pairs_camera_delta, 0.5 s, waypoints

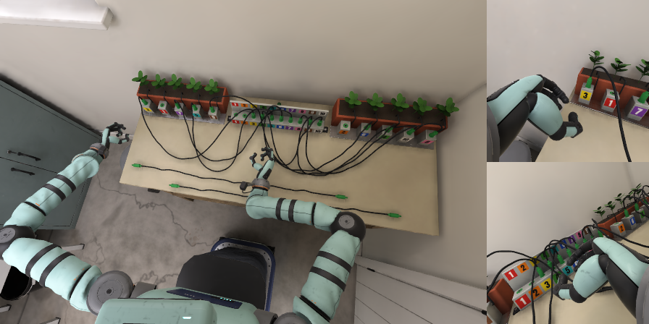R 54 -42 891, -40 -76 51, 85 -52 -11, 10, tips 14 23 90, 14 55 92, 5 36 62. L -459 -120 964, 74 -26 62, 50 83 -25, 11, tips 15 -23 91, 14 -56 92, 5 -37 62. Base. Camera 940, -10 -27 -96

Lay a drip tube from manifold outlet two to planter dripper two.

R: position x=+76 y=+32 z=-32 rotation rx=-5.5 ry=+8.4 rz=-28.9 grip=-1 thumb thumb_x=+0 thumb_y=+1 thumb_z=+0 index index_x=+0 index_y=-1 index_z=+0 middle middle_x=+0 middle_y=+0 middle_z=-1 | L: position x=-8 y=+22 z=-4 rotation rx=-2.0 ry=-10.6 rz=+16.5 grip=-1 thumb thumb_x=+0 thumb_y=+0 thumb_z=+0 index index_x=-1 index_y=+1 index_z=-1 middle middle_x=+0 middle_y=+0 middle_z=-1 | base forward=-1 left=+0 turn_left=+0.0
